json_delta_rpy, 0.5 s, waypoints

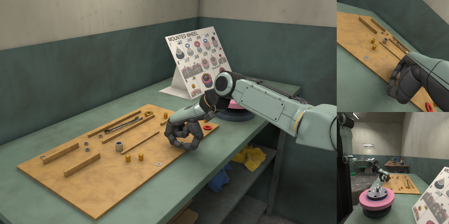R 519 70 13, 4 2 -100, 91 41 4, 1, tips 22 40 129, 24 67 131, 8 53 78, -13 50 70. Base. Camera -116 556 493, 75 -52 -41, -57 -83 0

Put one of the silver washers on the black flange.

{"arm": {"position": {"x": 26.9, "y": -66.9, "z": 60.0}, "rotation": {"roll": -0.7, "pitch": 0.5, "yaw": 0.3}, "grip": 0.00, "thumb": {"thumb_x": 0.0, "thumb_y": 3.0, "thumb_z": -1.0}, "index": {"index_x": 1.0, "index_y": -2.8, "index_z": -2.1}, "middle": {"middle_x": 0.0, "middle_y": -0.5, "middle_z": 2.8}, "ring": {"ring_x": 0.0, "ring_y": 0.5, "ring_z": 1.7}}}
